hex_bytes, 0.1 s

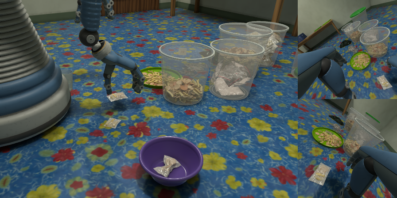R -123 570 1119, 0 100 0, 92 0 38, 107, tips 26 8 198, 37 141 200, 7 141 200, -22 142 194. L -273 273 1336, 0 100 0, -82 0 -57, 154, tips 26 17 196, 37 -167 198, 7 -168 200, -22 -169 194. Camera 679, 1 49 87, 100 -1 0

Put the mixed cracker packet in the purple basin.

8F580B86B8038007AC4DF800800800800800800800800800800800800800800800800800800000800800800800800800800800800800800800
